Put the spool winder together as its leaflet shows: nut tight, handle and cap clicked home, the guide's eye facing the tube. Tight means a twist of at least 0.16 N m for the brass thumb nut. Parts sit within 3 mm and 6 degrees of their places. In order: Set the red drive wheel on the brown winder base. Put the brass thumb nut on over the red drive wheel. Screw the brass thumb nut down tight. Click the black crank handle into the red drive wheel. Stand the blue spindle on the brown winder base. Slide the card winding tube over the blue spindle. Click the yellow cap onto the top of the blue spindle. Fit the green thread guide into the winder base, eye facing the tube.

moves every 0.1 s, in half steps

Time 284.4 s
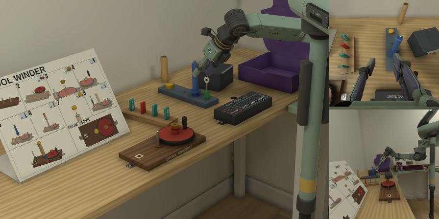C524 R526661702456578546572500569045e638637696

R512504569
R506506545502502502500
R500506524
R497504508
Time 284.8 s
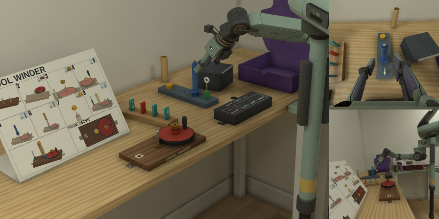C524 R528662712456576547573500568045e641639695

hold
hold
R498506502
R493512505
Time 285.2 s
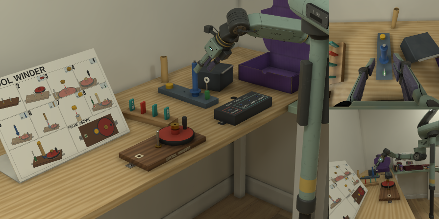C524 R528663712456576548573500568045e641639695

R487522513
R482528518
R480536522
R476540524
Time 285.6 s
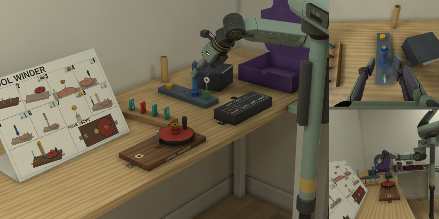C524 R524668716456576547573500568045e639642696

R478538524
R482532518500500500468
R489520511
R493512507
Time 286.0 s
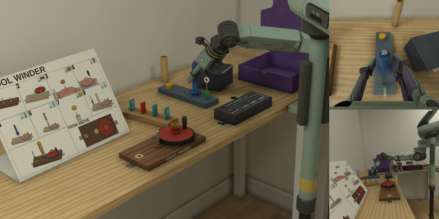C524 R521675720456576547573500568040e636645696

hold
hold
hold
hold
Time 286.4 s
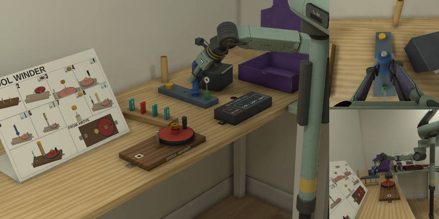C524 R520676720456576547573500568019e636646696

hold
R500500500500500500493
R500500500500500500504
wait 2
R500486500
R500472500
R498458498
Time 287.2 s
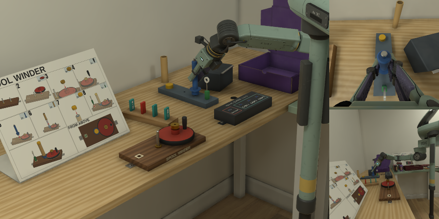C524 R520673720456576548573500568019e636644696

R499452494
R494454479500498500500
R488462459500496500500
R480470432500490500500
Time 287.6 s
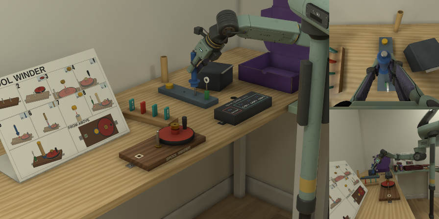C524 R519664716455576547572500569019e634639697

R474474411500482500500
R469476399500478500500
R467482397500474500500
R467486397500472500500
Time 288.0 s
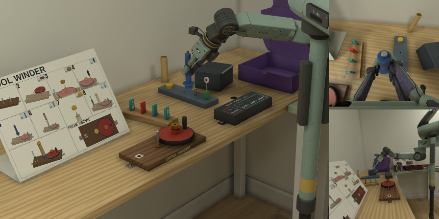C524 R513659697449576540562500579019e628636697

R468488393498470500500
R468490395498470500500
R466492392500468500500
R465494396500466500500
